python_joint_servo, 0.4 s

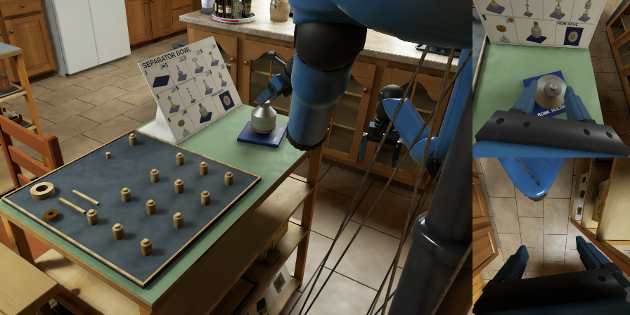R joints 17 -9 115 0 -107 31, 361 -302 879, -2 1 -100, 75 66 -1, 94. L joints -35 31 81 -31 -87 -131, 649 -35 1036, 60 22 -77, 34 -94 0, 54. Torso joints 750. Base. Camera -429 647 1579, 75 -40 -53, -45 -89 2
right.servo_j([0.300, -0.149, 2.002, 0.001, -1.874, 0.547])
right.gripper.move(0.094)
left.servo_j([-0.603, 0.543, 1.415, -0.549, -1.515, -2.292])
left.gripper.move(0.054)
torso.move(0.750)
base.move(0.000, 0.000, 0.000)

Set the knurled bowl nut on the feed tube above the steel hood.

right.servo_j([0.299, -0.148, 2.001, 0.001, -1.874, 0.548])
left.servo_j([-0.528, 0.424, 1.652, -0.575, -1.646, -2.307])
left.gripper.move(0.050)
